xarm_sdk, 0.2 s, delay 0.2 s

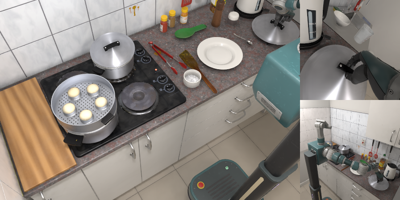R 491 -580 73, 1 0 -100, 8 -100 0, 15, tips 15 31 124, 24 61 125, 7 62 125, -10 41 57, -21 40 52. Base. Camera -180 676 1084, 49 -30 -82, -53 -85 -1
arm.set_servo_cartesian([491.1, -580.3, 72.8, 180.0, -0.3, 4.8])
arm.set_gripper_position(136)
arm.move_thumb(14.9, 30.9, 124.3)
arm.move_index(23.8, 61.0, 125.3)
arm.move_middle(6.9, 61.6, 124.8)
arm.move_ring(-9.7, 41.3, 57.1)
arm.move_little(-21.3, 40.2, 51.8)
base.move(0.0, 0.0, 0.0)

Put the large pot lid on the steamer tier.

arm.set_servo_cartesian([479.2, -549.1, 149.0, 180.0, -0.4, 9.1])
arm.set_gripper_position(5)
arm.move_thumb(17.3, 55.1, 114.8)
arm.move_index(21.1, 47.4, 120.4)
arm.move_middle(5.9, 49.8, 119.7)
arm.move_ring(-10.1, 43.6, 55.4)
arm.move_little(-21.5, 41.7, 50.4)
